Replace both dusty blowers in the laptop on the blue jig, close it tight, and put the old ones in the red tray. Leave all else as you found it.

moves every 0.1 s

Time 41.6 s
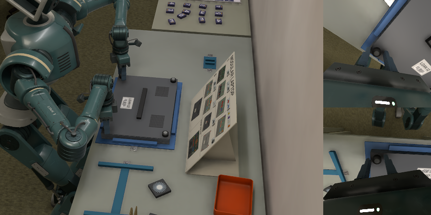C539 R453793573500600500493500600038e437742499 L462794658500600500525500403038e455730732

R500501500500560500500e499504499 L500500500501560500500
R500501500500561500500 L500500500500561501500
R500500500500561500500 L500500500500561501500e501494500
R500500500501561500500 L500500500500561500500
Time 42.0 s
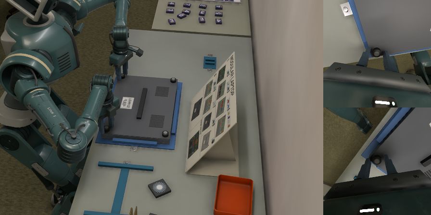C539 R453794573500600500574500567038e437744499 L462794658500600500440500420038e456728732

R500500500501560500500 L500500500500560500500
R500500500500556500483e499504500 L500500500500557500484
R500500500500536500500 L500500500500537500500
R500500500500512500500 L500500500500511500500
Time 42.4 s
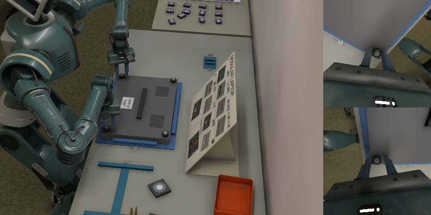C539 R453794573501600500600499508038e436746500 L462794658500600500403500474025e456728732

R499500500500479500500 L500500500500479500500
R500500500499453500500 L500500500500453500500
R500500500499442500500 L500500500500442500500e500501500
R500500500500440500500 L500500500500440500500
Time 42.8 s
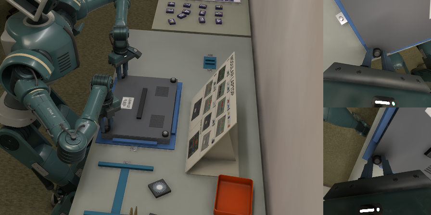C539 R453794573500600500573500568024e436745500 L463794658500600500440500420025e456728732

R500500500500439500500 L499500500500439500500
R500500500500439500500e501491498 L499500499500439500500
R500500500500439500500 L499500499500439500500
R500500501499439500500 L499500499500439500500
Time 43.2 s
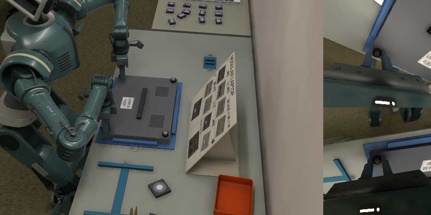C539 R453794572500600501492500600024e437742499 L463794658500600500526500404025e455730732

R500500501499440500500 L499500499500440500500e501500498
R500500501499439500500 L499500498500439500500
R500500501500439500500 L499500498500439500500
R500500501500439500500 L499500498499439500500
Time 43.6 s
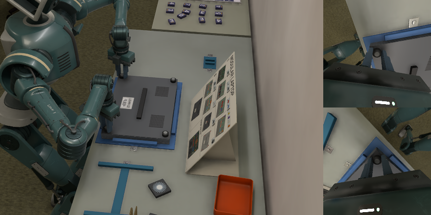C539 R453794572500600500417500555024e437740499 L462794658500600501592501461025e455731732

R500500501500439500500e503491500 L500500498499439500500
R500500501500440500500 L500500497499440500500
R500500501500440499500 L500500497500440499500e502501500
R500500501500439499500 L501500497500440499500
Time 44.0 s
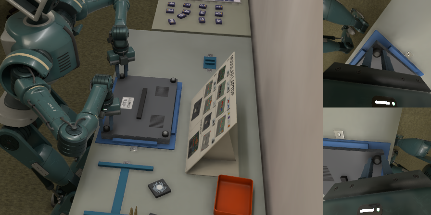C539 R453794572500600500405500470024e438737499 L462794658499600501588500548025e455732732

R500500501500438500500 L501500497499439499500
R500500501500439500500 L501500498499439499500
R500500501500440500500 L501500498499440499500e500500499
R500500501500440500500 L502500498499440499500
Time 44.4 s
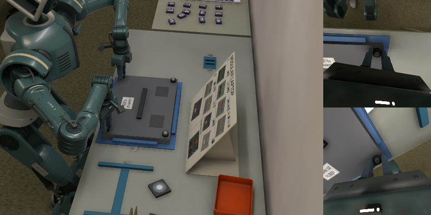C539 R453794572500600500465500407024e438735499 L462794658499600500518500598025e455733732

R500500501500439500500e502492500 L502500498500439499500
R500500501499439500500 L502500499500439499500
R500500501499440500500 L502500499500440499500
R500500500499439500500 L501500499500440499500
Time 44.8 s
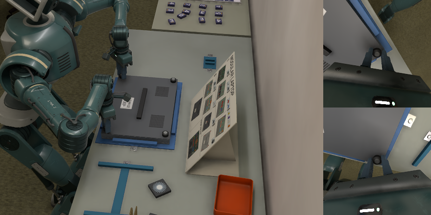C539 R453794573500600500551500414024e439732499 L462794658499600500434499575025e454735732

R500500500499439499500 L501500499500439499500e500502500
R500500500499444499500 L501500500500443499500
R500500500499464500500 L501500500500464499500
hold
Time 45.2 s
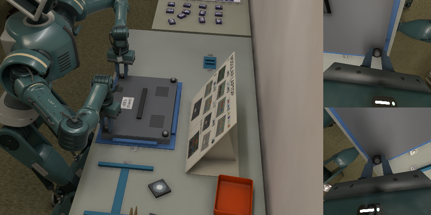C539 R453794573500600500593500463024e439731499 L462794658499600501402499519025e454736732

hold
R500500500500500499500
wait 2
R500500500500499500514 L500500500500499500514
R500500500500502500500 L500500500500502500500
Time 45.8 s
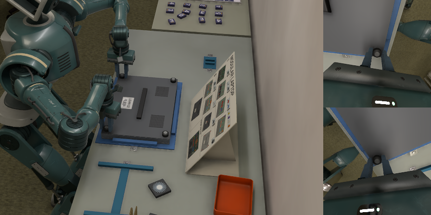C539 R453794573500600500593500464030e439731499 L462794658499600501402499519030e454736732

R501500500500523499500 L500500500500523499500
R500500500500547499500e500501500 L500500500500547499500
R500500500500559500500 L500500500500558500500
R500500500500560500500 L500500500500560501500e501494501
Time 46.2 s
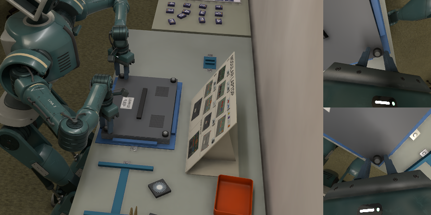C539 R453793573501600500560500420038e439731499 L462794658500600500427500568039e454736732

R500500500501561500500 L500500500500561501500
R500500500501561500500 L500500500500561500500
R500500500501561500500 L500500500500561500500
R500500501500561500500e500503499 L500500500500561500500e501495501
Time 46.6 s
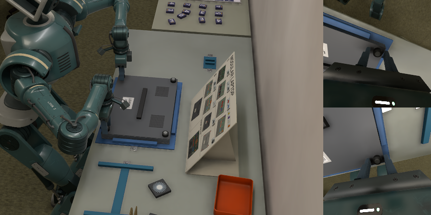C539 R453794573501600500474501403038e438735499 L462794658500600500508500600039e455734732

R500500500500561500500 L500500500500560500500
R500500500500560500500 L500500500500560500500
R500500500501560500500 L500500500500561500500
R500500500501560500500e499503499 L500500500500561500500e499495501
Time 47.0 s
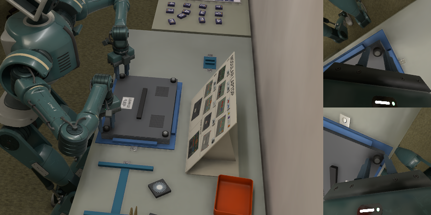C539 R453793573500600500408500460038e438737499 L462794658500600501583500555039e455733732

R500500500501560500500 L500500500500560500500
R500500500500561500500 L500500500500561500500
R500500500500561500500 L500500500500560501500
R500500500500560500500 L500500500500560501500e501494500
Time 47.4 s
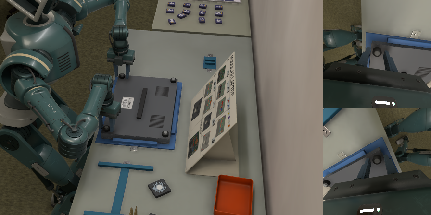C539 R453793573500600500412500547038e438739499 L462794658500600500595500469039e455732732

R500500500501560500500 L500500500500560500500
R500500500501561500500e498505500 L500500500500561500500
R500500500500561500500 L500500500500561500500
R500500500500560500500 L500500500500560500500
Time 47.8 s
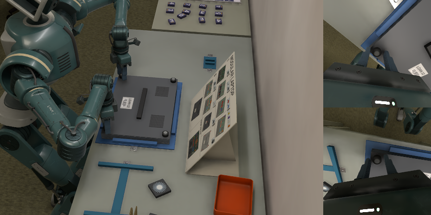C539 R453793573500600500482500598038e437741499 L462794658500600500536500407039e455730732

R500500500500561500500e500504501 L500500500500561500500
R500500500500561500500 L500500500500561500500
R500500500501561500500 L500500500500561500500e501495499
R500500500501560500500 L500500500500560500500
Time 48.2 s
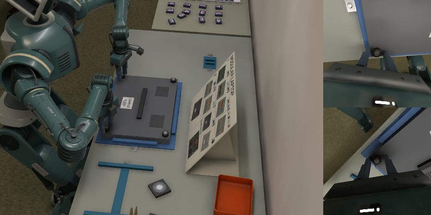C539 R453793573500600500566499575038e436744499 L462794658500600500449500414039e456729732

R500500500500560500500 L500500500500561500500
R500501500500557500483 L500500500501557500483
R500500500500537500500 L500500500501536500500
R499500500500511500500 L500500500500511500500
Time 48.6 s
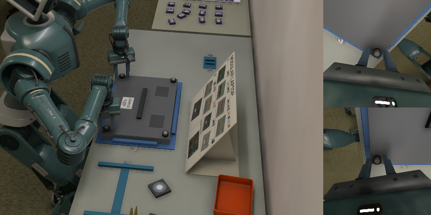C539 R453793573501600500600499509029e436747500 L462794658500600501404500473039e456728731

R500500501500478500500e502494499 L500500500500479500500e499498501
R500500501500453500500 L500500500500453500500
R500500501500441500500 L500500500500441500500
R500500501500439500500 L499500500500439500500
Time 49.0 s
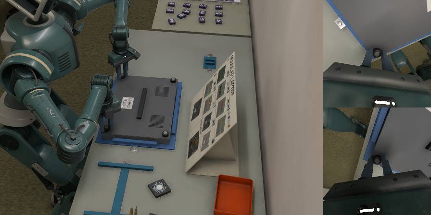C539 R453793572501600500581499559024e436745499 L463794658500600501432500426025e456729732

R500500501499438500500 L499500500500440500500e500501500
R500500500499438500500 L499500500499440500500
R500500501499439500500 L499500499500439500500
R500500501499439500500e503492499 L499500499500439500500
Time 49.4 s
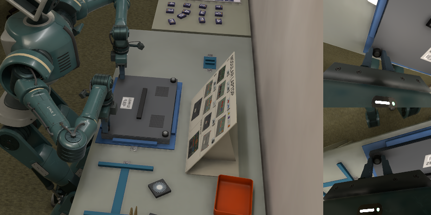C539 R453793573501600500503500600024e437742499 L463794658500600501516501401024e456730732

R500500501499439500500 L499500499499440500500
R500500501500438500500 L499500498499439499500e500501500
R500500501500439500500 L499500498499439499500
R500500501500439500500 L499500498499440500500
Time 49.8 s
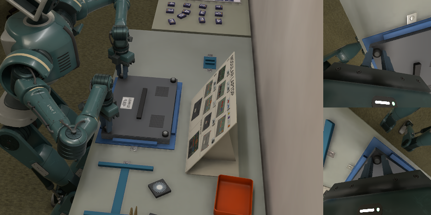C539 R453793572500600500424500564024e437739499 L462794658500600501587501451024e455731732

R500500501500439500500e502493500 L500500497499440500500
R500500501500439500500 L500500497499439499500
R500500501500439500500 L500500497499440499500e500502500
R500500501500439500500 L501500497499440499500
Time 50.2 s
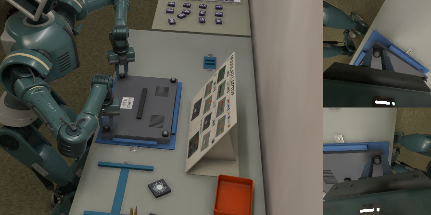C539 R453793572500600500402500480024e438737499 L462794659499600501593500538024e455732732

R500500501500439500500 L501500497499440499500
R500500501500439500500e502493500 L501500497499439498500
R500500501500439500500 L502500498499439498500e499502500
R500500501500439500500 L502500498499440499500
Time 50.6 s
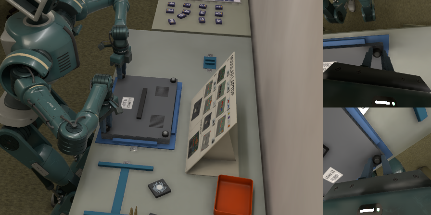C539 R453793572500600500455500411024e438734499 L462794658499600501528500596024e455734732

R500500500500439499500 L502500498500440499500
R500500500499439499500 L502500498500439499500e501502500
R500500500499440500500 L502500499500439499500
R500500501499440500500e503493501 L502500499500439499500
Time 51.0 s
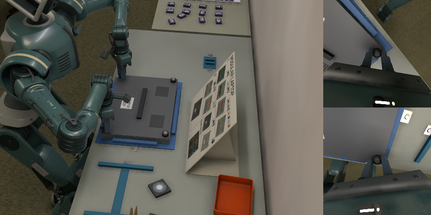C539 R453793572500600501541500409024e438733499 L462793658499600500443499582024e455735732

R500500501499439500500 L502500499500439499500
R500500500499443500500 L501500500500443499500
R500500500500464500500 L501500500500464499500
R500500501500487500500 L501500500500487499500
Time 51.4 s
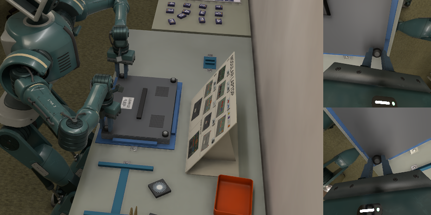C539 R453793572500600501592500462024e439731499 L462793658499600500402499521024e454737732

hold
hold
R500500501500499499514 L501500500500499500514
R500500501500502499500 L500500500500502500500e501496500
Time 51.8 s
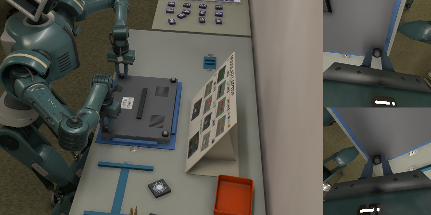C539 R453793573500600500593500464026e439731499 L462793658499600500402499518028e454737732

R500500500500524500500 L500500500500524499500e501495500
R500500499500547500500 L500500500500547499500
R501500500501559500500e499502500 L500500500500558500500
R500500500501560500500 L500500500500560500500
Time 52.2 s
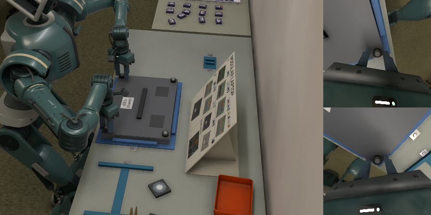C539 R453793573500600500560500420038e439732499 L462793658500600500427500568038e455735732

R500500500500561500500 L500500500500561500500
R500500500500561500500 L500500500500561500500e501495499
R500500500501560500500 L500500500500560500500
R500500500501561500500 L500500500500561500500
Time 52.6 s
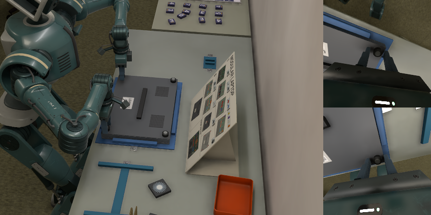C539 R453793573500600500474500403038e439734499 L463793658500600500507500600038e455733732

R500500500500561500500e500504500 L499500500500561500500
R500500500500560500500 L500500500500561500500
R500500500501560500500 L500500500500561500500
R500500500501561500500e498504499 L500500500500561500500e501495500
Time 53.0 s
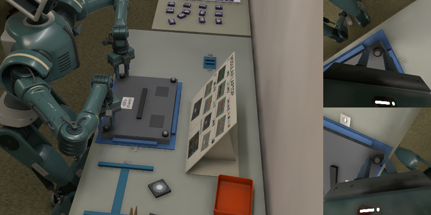C539 R453793573500600500408500460038e438737499 L462793658500600500583500556038e455733732

R500500500500561500500 L500500500500560500500
R500500500500561500500 L500500501500560500500
R500500500501560500500 L500500500500560500500
R500500500501561500500e498504500 L500500500501561500500e502495499
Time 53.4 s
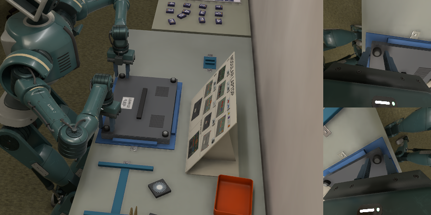C539 R453793573500600500412500547038e438739499 L462793658500600500595500470038e455732732

R500500500500560500500 L500500500501561500500
R500500500500560500500 L500500500500561500500
R499501500500561500500 L500500500500561501500
R500500500500561500500e499504499 L500500500500560501500e502495500
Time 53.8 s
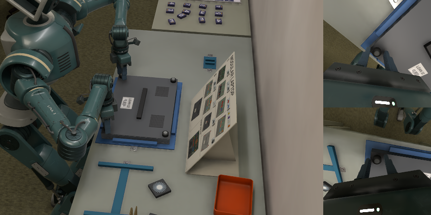C539 R453793573500600500482500598038e437741499 L462793658500600500535500406038e455730732

R500500500501561500500 L500500500500560500500
R500500500501560500500 L500500500500560500500
R500500500500560500500 L500500500500561500500
R500500500500561500500 L500500500500561500500
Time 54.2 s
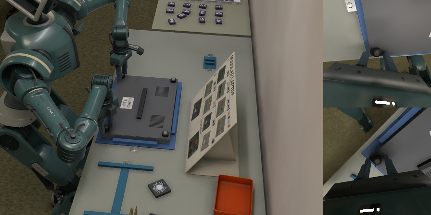C539 R453793573500600500566499575038e436744499 L462793658500600500449500414038e456729732

R500500500500561500500e500504501 L500500500500560500500e501495499
R500500500501556500483 L500500500500557500483
R500500500500536500500 L500500500500537500500
R500500500500511501500 L500500500500511500500
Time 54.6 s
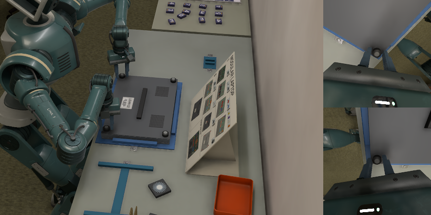C539 R453793573501600500600499510025e436746500 L462794658500600500404500473028e456728732

R500500500500479500500 L500500500500478500500
R500500500500453500500 L500500500500453500500
R500500500499441500500 L500500500500442500500e500500500
R500500500499440500500 L500500500500440500500
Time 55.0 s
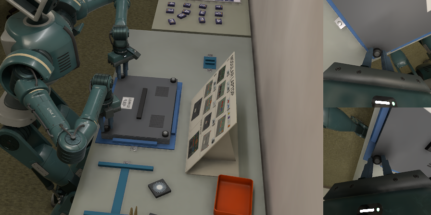C539 R453793573501600500580499560024e436745499 L463793658500600500432500426024e456728732

R500500500500440500500 L499500500500439500500
R500500500500440500500e501492499 L499500499500439500500
R500500500499439500500 L499500499500440500500
R500500501499439500500 L499500499500440500500
